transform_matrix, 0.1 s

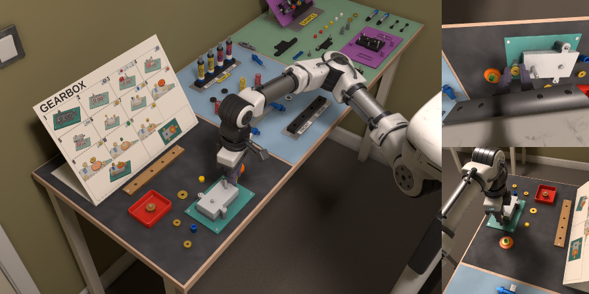R 582 283 59, 0 0 -100, -39 92 0, 18. Camera -7 815 952, 55 -45 -70, -64 -77 0
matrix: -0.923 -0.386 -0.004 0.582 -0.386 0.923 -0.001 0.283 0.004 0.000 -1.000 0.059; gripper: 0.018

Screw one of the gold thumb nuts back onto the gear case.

matrix: -0.995 0.098 -0.004 0.582 0.098 0.995 0.001 0.282 0.004 0.000 -1.000 0.059; gripper: 0.009
